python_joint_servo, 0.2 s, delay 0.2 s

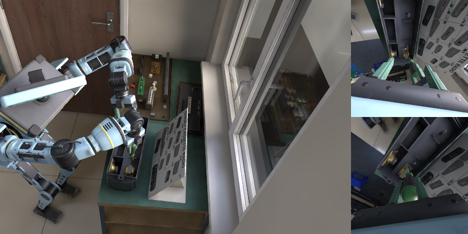R joints 136 -3 -87 54 99 -101 -102, 578 34 221, 0 -2 -100, 33 94 -2, 29. L joints 156 46 -97 115 -76 72 163, 499 135 288, 37 -30 -88, 93 11 36, 80. Torso joints 334. Base. Camera 943 -758 1461, -15 65 -75, 92 36 13
right.servo_j([2.378, -0.057, -1.511, 0.947, 1.732, -1.769, -1.779])
right.gripper.move(0.029)
left.servo_j([2.719, 0.806, -1.690, 2.005, -1.327, 1.249, 2.852])
left.gripper.move(0.080)
torso.move(0.334)
base.move(0.000, 0.000, 0.000)

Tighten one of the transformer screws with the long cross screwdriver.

right.servo_j([2.351, -0.040, -1.465, 0.992, 1.689, -1.784, -2.548])
right.gripper.move(0.000)
left.servo_j([2.716, 0.807, -1.692, 2.007, -1.329, 1.247, 2.852])
torso.move(0.336)
